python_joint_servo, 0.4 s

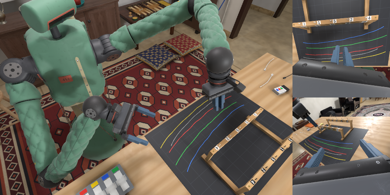R joints 53 5 -41 124 -150 80 25, 678 198 1035, 62 72 -31, 76 -66 0, 110. L joints -28 116 39 109 -82 80 28, 722 496 1037, 29 12 -95, -12 -98 -16, 12. Torso joints 458. Camera 960 51 1586, -58 29 -76, 46 89 -1
right.servo_j([0.925, 0.084, -0.721, 2.158, -2.619, 1.402, 0.429])
right.gripper.move(0.110)
left.servo_j([-0.497, 2.027, 0.688, 1.906, -1.424, 1.388, 0.480])
left.gripper.move(0.012)
torso.move(0.458)

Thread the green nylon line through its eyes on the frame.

left.servo_j([-0.516, 2.018, 0.688, 1.901, -1.403, 1.379, 0.345])
